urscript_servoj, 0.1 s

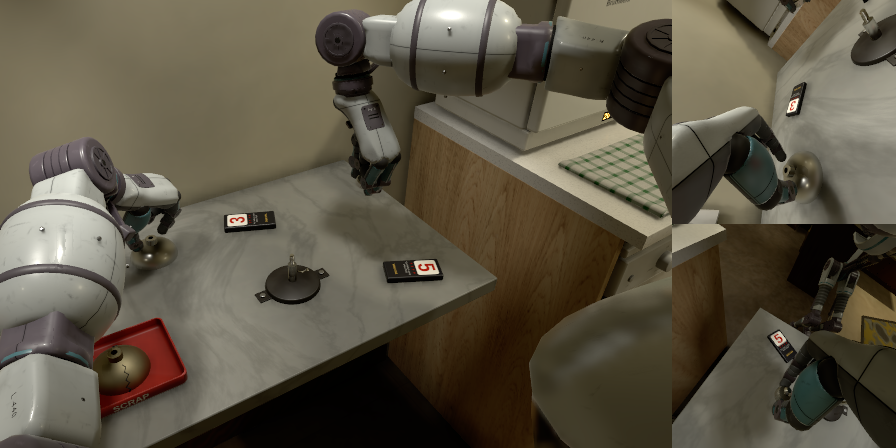R joints -27 122 61 82 115 -101 -138, 739 -497 128, 32 -14 -94, -88 33 -34, 10, tips 21 36 153, 23 77 155, 9 55 79. L joints 111 -2 -55 46 73 -62 -57, 990 -205 47, 36 -4 -93, -6 100 -7, 20, tips 21 -30 153, 22 -86 154, 9 -55 93. Torso joints 289. Camera 244 200 640, 51 -64 -58, -77 -64 2
servoj([-0.4709, 2.1224, 1.0730, 1.4329, 2.0073, -1.7552, -2.4133]) # right
rq_move(234) # right
set_thumb([0.021, 0.036, 0.153]) # right
set_index([0.023, 0.077, 0.155]) # right
set_middle([0.009, 0.055, 0.079]) # right
servoj([1.9369, -0.0297, -0.9545, 0.7985, 1.2742, -1.0817, -0.9973]) # left
rq_move(213) # left
set_thumb([0.021, -0.030, 0.153]) # left
set_index([0.022, -0.086, 0.154]) # left
set_middle([0.009, -0.055, 0.093]) # left
set_torso([0.289])

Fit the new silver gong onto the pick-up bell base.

rq_move(255) # right
set_thumb([0.022, 0.043, 0.152]) # right
set_index([0.024, 0.070, 0.153]) # right
set_middle([0.009, 0.056, 0.080]) # right
servoj([1.9306, -0.0299, -0.9546, 0.7974, 1.2719, -1.0768, -1.0016]) # left
rq_move(212) # left
set_thumb([0.021, -0.031, 0.153]) # left
